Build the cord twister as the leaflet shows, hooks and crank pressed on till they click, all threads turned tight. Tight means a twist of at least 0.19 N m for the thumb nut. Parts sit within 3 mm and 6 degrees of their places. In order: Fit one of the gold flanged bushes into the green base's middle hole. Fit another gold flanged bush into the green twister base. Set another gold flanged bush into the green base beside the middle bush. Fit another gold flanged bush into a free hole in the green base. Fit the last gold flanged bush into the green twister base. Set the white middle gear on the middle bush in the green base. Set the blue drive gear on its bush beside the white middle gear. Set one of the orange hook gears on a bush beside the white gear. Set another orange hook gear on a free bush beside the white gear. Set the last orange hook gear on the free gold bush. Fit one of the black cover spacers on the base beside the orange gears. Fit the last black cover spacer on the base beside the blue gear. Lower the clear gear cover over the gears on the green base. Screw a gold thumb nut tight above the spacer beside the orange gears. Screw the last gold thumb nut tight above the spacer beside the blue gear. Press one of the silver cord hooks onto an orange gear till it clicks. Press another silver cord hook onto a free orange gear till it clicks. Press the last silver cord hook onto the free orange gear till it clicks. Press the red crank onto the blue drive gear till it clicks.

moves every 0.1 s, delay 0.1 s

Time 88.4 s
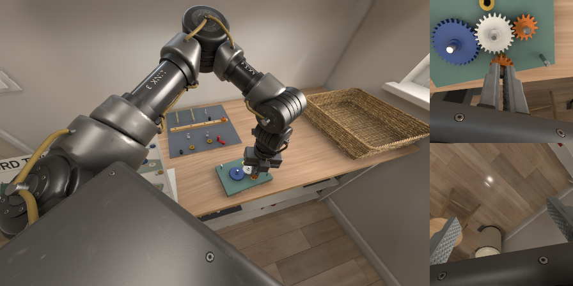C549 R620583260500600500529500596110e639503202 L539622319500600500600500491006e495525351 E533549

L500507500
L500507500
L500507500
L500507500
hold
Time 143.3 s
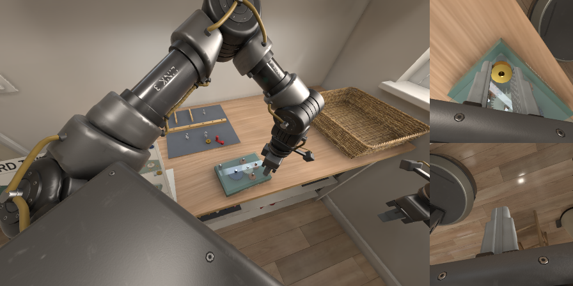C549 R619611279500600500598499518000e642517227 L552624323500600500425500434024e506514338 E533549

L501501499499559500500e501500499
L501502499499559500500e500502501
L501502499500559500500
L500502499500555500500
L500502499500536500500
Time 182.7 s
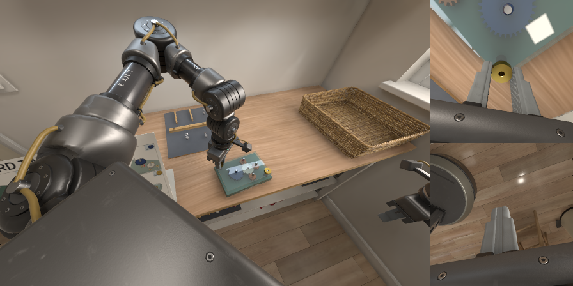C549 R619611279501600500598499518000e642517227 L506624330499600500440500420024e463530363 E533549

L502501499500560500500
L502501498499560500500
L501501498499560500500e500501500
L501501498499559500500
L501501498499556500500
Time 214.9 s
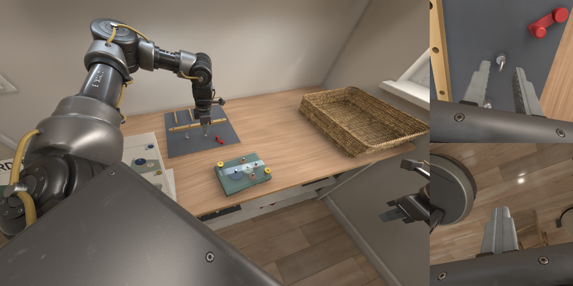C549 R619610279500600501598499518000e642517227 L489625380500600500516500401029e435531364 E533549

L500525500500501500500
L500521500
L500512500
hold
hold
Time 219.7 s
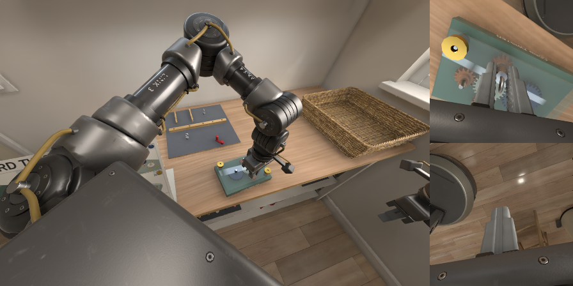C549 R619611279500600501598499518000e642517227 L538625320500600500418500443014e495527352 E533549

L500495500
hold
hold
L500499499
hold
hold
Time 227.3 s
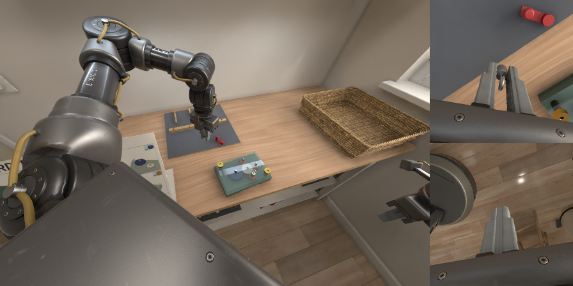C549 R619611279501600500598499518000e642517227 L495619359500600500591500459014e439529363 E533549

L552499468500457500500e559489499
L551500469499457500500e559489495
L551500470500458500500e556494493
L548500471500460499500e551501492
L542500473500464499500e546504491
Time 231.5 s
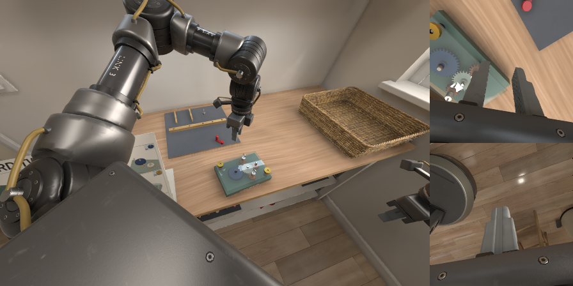C549 R619611278500600500598499518000e642517227 L520607359501600503537497593030e462517359 E533549

L471500556502455499500e474500503
L471499556503455498500e476505504
L471500557503455498500e479510505
L470501559503454497500e484510504
L471500558503455497500
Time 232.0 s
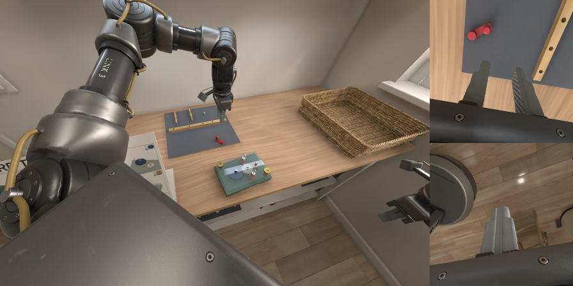C549 R619611279500600501598499518000e642517227 L506607385500600506466495594030e452519361 E533549

L472499557503455497500
L472500556503455497500
L472500557503455496500
L472502557503456496500
L475506551502461496500
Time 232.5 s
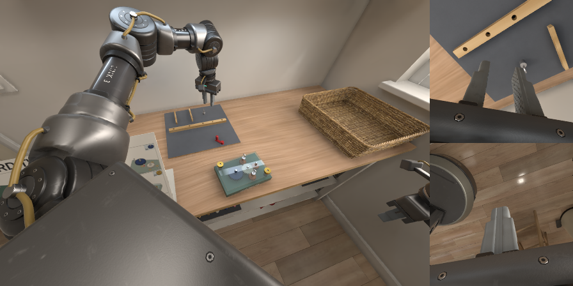C549 R619611279500600501598499518000e642517227 L491607414500600510409496540030e450526363 E533549

L481512541502468496500
L490524523502481498500
L497534508
L500534501
L500527500
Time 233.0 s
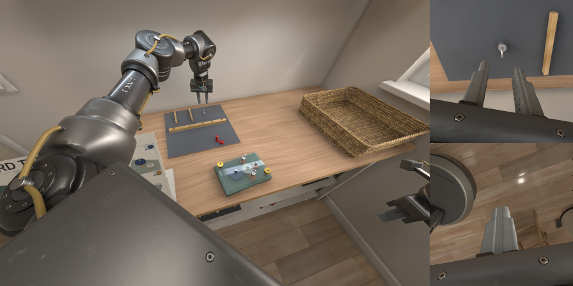C549 R619611279500600501598499518000e642517227 L484619428500599512400500503030e457539366 E533549

L502514500
L501505500
hold
hold
hold
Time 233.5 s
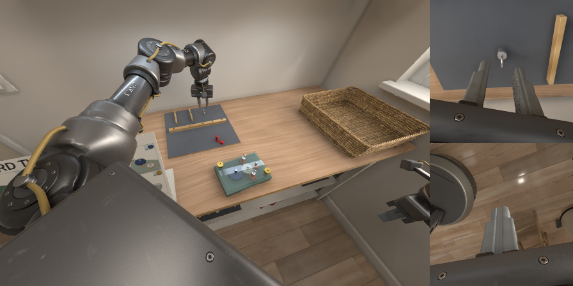C549 R619611279500600501598499518000e642517227 L484623428500599512400500504030e457542366 E533549

L500507500
L500514500
L500520500
L500522500
L501521500
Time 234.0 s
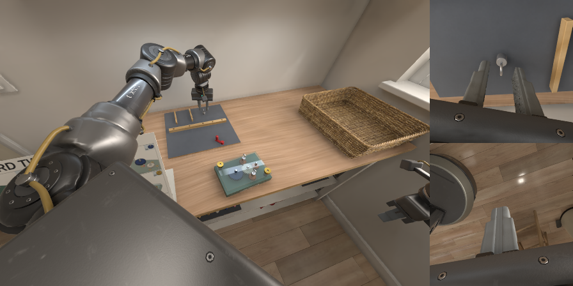C549 R619611279500600500598499518000e642517227 L484629428500599512400500504030e457545366 E533549

L500518500
L500510500
L500504500
hold
L500500500500500500477
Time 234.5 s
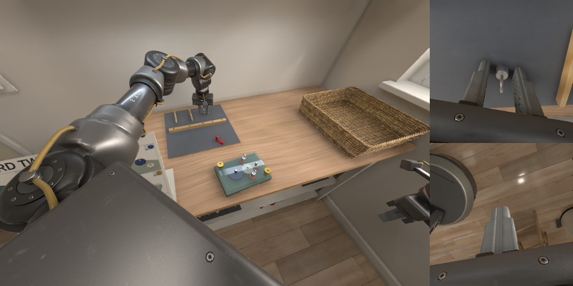C549 R619611279500600500598499518000e642517227 L484635428500599512400500504030e458550367 E533549

hold
hold
hold
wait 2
L499491500
L500480499
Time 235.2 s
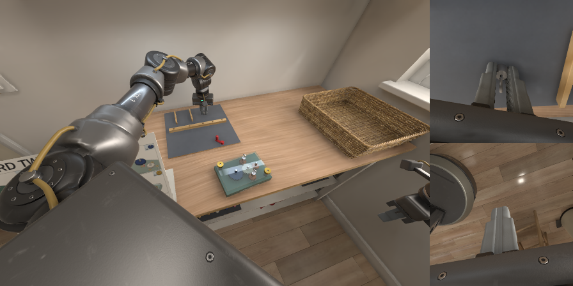C549 R619611279500600500598499518000e642517227 L484634428500599512400500504013e458549366 E533549

L502463497500503500500e493474499
L504452493500508501500e494464497
L510450484499520503500
L515460473498532505500
L519474468498540506500
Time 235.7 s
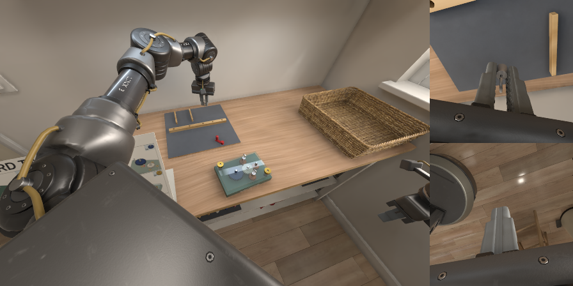C549 R619611279500600500598499518000e642517227 L487615424500599512403497523013e455536366 E533549

L519487466497543506500
L520496466497544505500
L521499466497544505500e502486496
L521500465497543505500e506485495
L521500465497543505500e508486495
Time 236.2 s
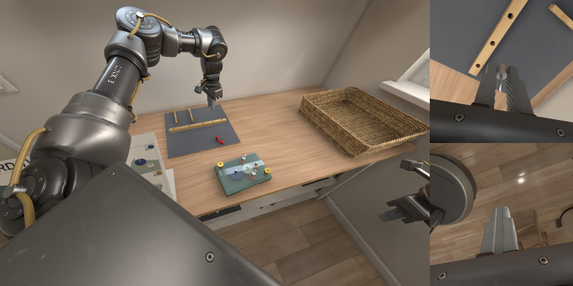C549 R619611279500600500598499518000e642517227 L497610407498600509446492584013e453526363 E533549

L520500465497543504500e509488496
L520500466496543504500e511490496
L520500466496544504500e513489495
L521500466496544504500e515489494
L521499466496543503500e516489494
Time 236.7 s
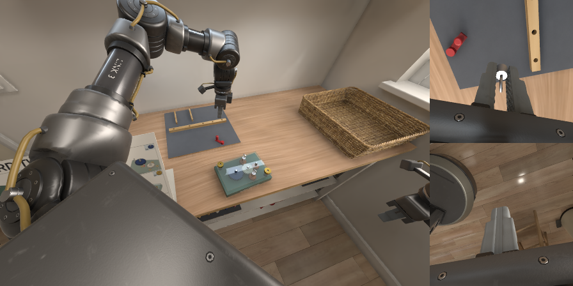C549 R619611279500600500598499518000e642517227 L509610388495600505527496596013e459518360 E533549

L521499465496543503500e517489493
L520499466496543503500e517493494
L520501466495543503500e517499496
L520500467495543502500
L520500467495543502500
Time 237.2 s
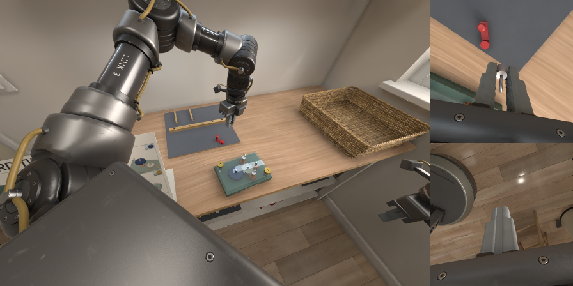C549 R619610279500600500598499518000e642517227 L519610371493600502587505550013e468515357 E533549

L520500466495543502500
L521500465495543501500
L521499465495543501500
L520499466495543501500e525491487
L520500467494543501500e525491486
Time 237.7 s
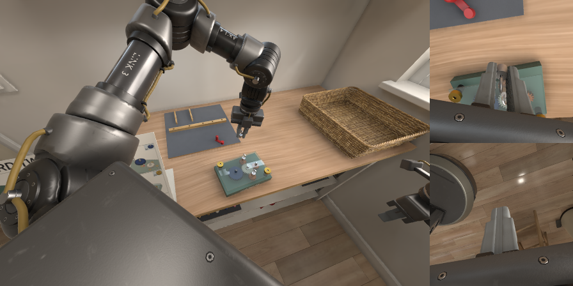C549 R619611279500600500598499518000e642517227 L530610353491600500597508475013e480512352 E533549

L520501467494543501500e525493485
L520503466494543500500e525496485
L520506467494542500500e526498485
L518513469494539500500e526504488
L516520473495534500500e526510490
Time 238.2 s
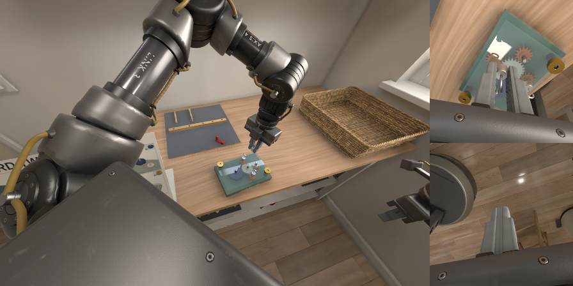C549 R619611279500600501598499518000e642517227 L539611338489599497559504419013e491509346 E533549

L510523483496522499500e518514496
L505520493498510499500e510512500
L501512499
hold
hold
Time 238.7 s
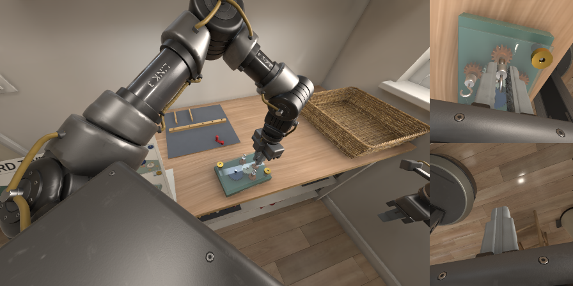C549 R619611279500600500598499518000e642517227 L543621332489599496536500407013e499515343 E533549

L500500499
hold
L500502500
L499505500
L499508500
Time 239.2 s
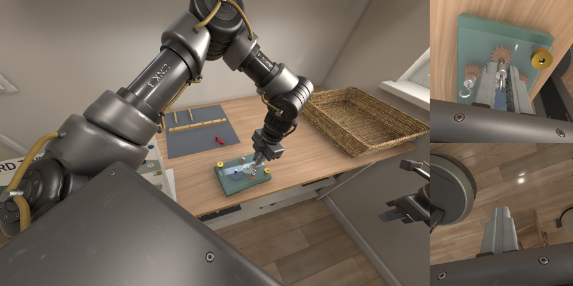C549 R619611279500600500598499518000e642517227 L543621332489599496536500407013e499515344 E533549

L500509500
L500509500
L500509500
L500509500
L500511500
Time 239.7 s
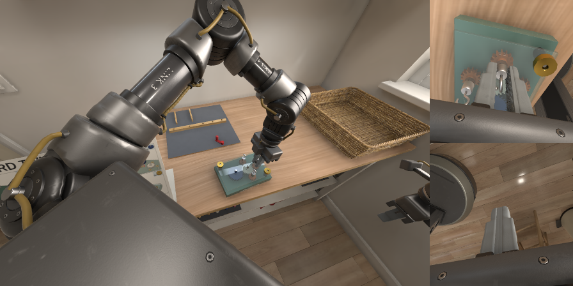C549 R619611279501600501598499518000e642517228 L543625332489599496536500407013e501518345 E533549

hold
L499509500
L499505500
L499499500
L499497500
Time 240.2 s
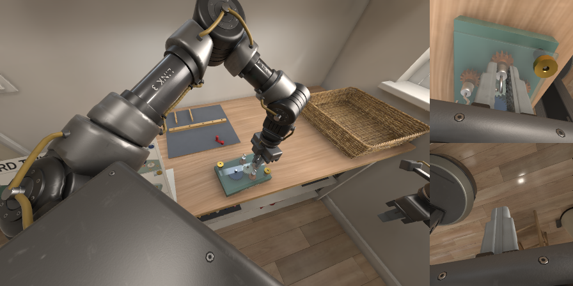C549 R619611279500600501598499518000e642517228 L543625332489599496536500407014e501519345 E533549

hold
hold
L500498499500500500513
hold
hold
hold
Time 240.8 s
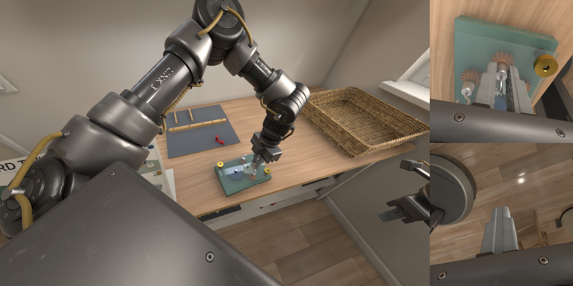C549 R619611279500600500598499518000e642517227 L543625332489599496536500407019e500518344 E533549

hold
hold
L500491501
L499480501500501500500
L497463502500502500503
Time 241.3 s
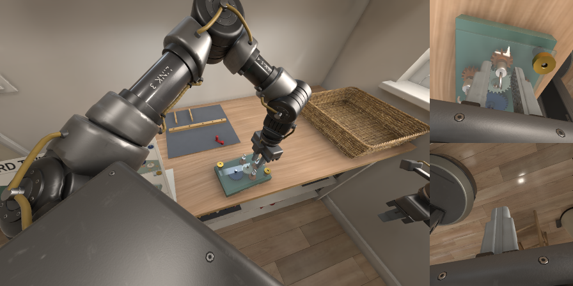C549 R619611279500600500598500518000e642517227 L543622332489599496536500407026e500517344 E533549

L493455507500506499500
L479464523499518497500
L465483539498532496500e455486516
L456496549498539495500e446502526
L455500551498541495500e443512529
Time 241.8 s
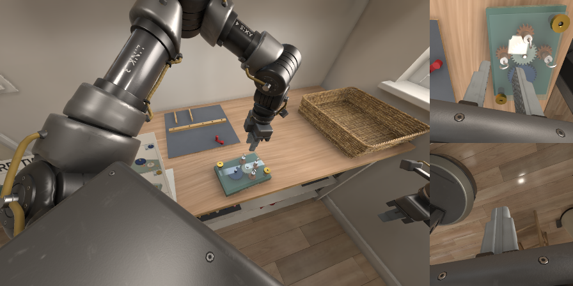C549 R619611279500600501598500517000e642517228 L533607343492600497505498400029e486505346 E533549

L455500551499541495500e441516527
L457501548501540496500e445519522
L465509539501533497500e456524518
L474520529501525498500e471524514
L486531517501514499500
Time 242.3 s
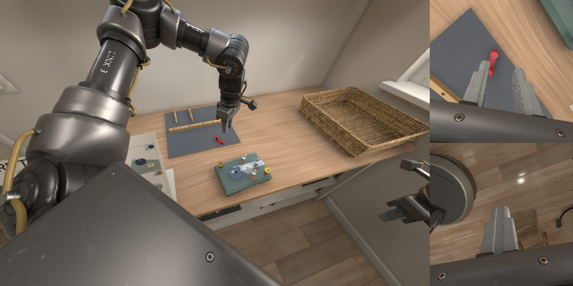C549 R619610279501600501598499518000e642517227 L511610367500600499440499420029e456516360 E533549

L496536506
L500532500e503525508
L501524499e500526508
L500513499e499516505
hold
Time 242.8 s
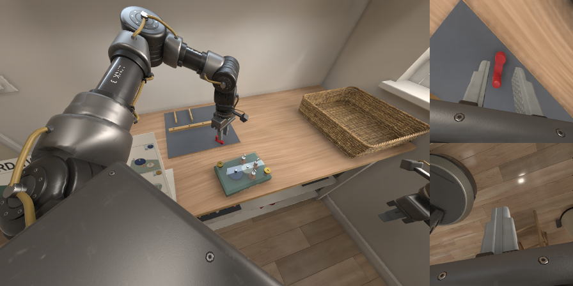C549 R619611279500600501598500518000e642517227 L510624369500600500436500423029e455526363 E533549

L500500500
hold
hold
L500505500500499500500
L500511501500497500500
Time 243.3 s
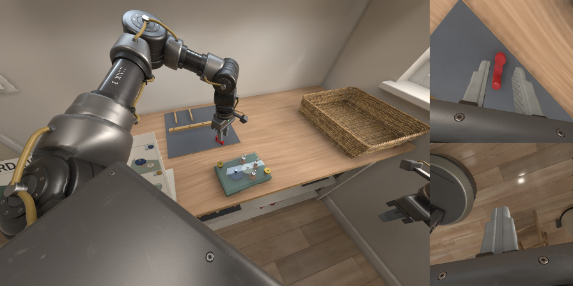C549 R619611279500600500598499518000e642517227 L510624369500600500437500423029e455527364 E533549

L500518501500496500500
L500520501500497500500
L500519500500498500500
L500514500
L500508499
